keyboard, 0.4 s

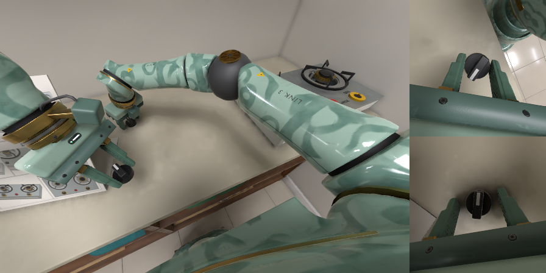R -293 390 368, -33 93 17, 48 1 87, 58. L -171 267 109, 36 93 -11, -25 -2 -97, 36. Base. Camera 406, 0 80 60, 100 0 0

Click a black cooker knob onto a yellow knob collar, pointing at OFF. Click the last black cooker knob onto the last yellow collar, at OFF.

R> d1 x34 L> x12
